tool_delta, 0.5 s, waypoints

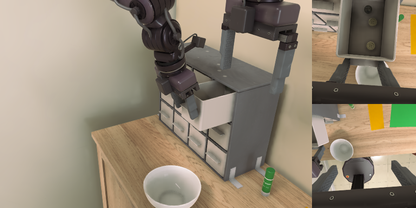R 161 192 473, 0 100 0, 48 0 -88, 110. L 77 360 651, 31 94 17, 48 0 -88, 55. Camera 613, 0 47 88, 100 -1 0

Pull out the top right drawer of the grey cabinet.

R500500500500500500500 L480500492500499500510
